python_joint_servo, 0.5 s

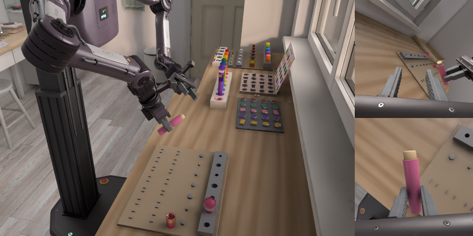R joints 77 62 -118 125 -29 -27 94, 375 -131 107, 30 35 -89, 64 -76 -8, 22. L joints 48 57 -122 96 48 23 -86, 412 108 119, 54 -84 -10, -64 -48 60, 41. Torso joints 793. Base. Camera 626 -1067 692, -19 85 -50, 98 22 0
right.servo_j([1.342, 1.085, -2.051, 2.185, -0.507, -0.474, 1.646])
right.gripper.move(0.022)
left.servo_j([0.836, 0.995, -2.124, 1.680, 0.844, 0.396, -1.495])
left.gripper.move(0.041)
torso.move(0.793)
base.move(0.000, 0.000, 0.000)

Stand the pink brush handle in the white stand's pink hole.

right.servo_j([1.286, 0.873, -2.037, 2.190, -0.361, -0.638, 1.528])
right.gripper.move(0.000)
left.servo_j([0.816, 0.812, -2.094, 1.558, 0.828, 0.610, -1.316])
